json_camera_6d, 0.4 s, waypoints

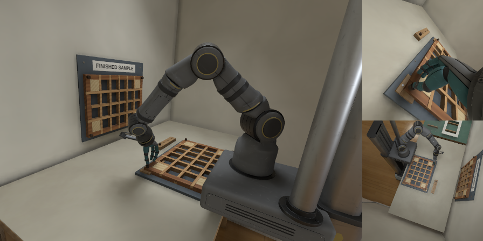R -133 171 764, -9 96 26, 45 -19 87, 22, tips 13 22 105, 20 56 105, 5 56 105. Base. Camera 1236, 9 -96 -27
{"arm": {"position": [-0.133, 0.171, 0.764], "rotation": [-0.890, -0.198, 0.412, 0.447, -0.192, 0.874], "gripper": 0.022, "thumb": [0.013, 0.022, 0.105], "index": [0.020, 0.056, 0.105], "middle": [0.005, 0.056, 0.105]}, "base": [0.000, 0.000, 0.000]}

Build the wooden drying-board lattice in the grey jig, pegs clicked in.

{"arm": {"position": [-0.122, 0.114, 0.918], "rotation": [-0.889, -0.199, 0.412, 0.448, -0.199, 0.872], "gripper": 0.028, "thumb": [0.013, 0.019, 0.104], "index": [0.020, 0.059, 0.105], "middle": [0.006, 0.059, 0.105]}, "base": [0.000, 0.000, 0.000]}
